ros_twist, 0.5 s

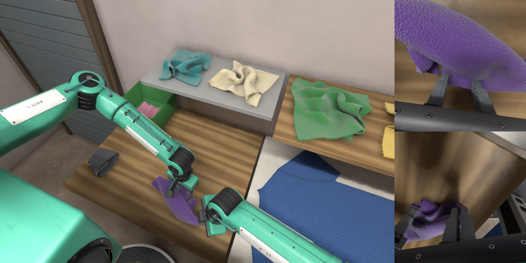R 344 -247 74, 1 28 -96, -83 -54 -17, 4. L 439 -121 22, 0 0 -100, 17 99 0, 38. Base. Camera 119 -328 808, 60 27 -75, 41 -91 -1

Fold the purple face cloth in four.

right_twist: {linear: {x: 0.000, y: 0.000, z: 0.000}, angular: {x: 0.00, y: 0.00, z: 0.00}}
right_gripper: {position: 0.001}
left_twist: {linear: {x: 0.000, y: -0.001, z: -0.011}, angular: {x: 0.00, y: 0.00, z: 0.00}}
left_gripper: {position: 0.038}
cmd_vel: {linear: {x: 0.000, y: 0.000}, angular: {z: 0.000}}
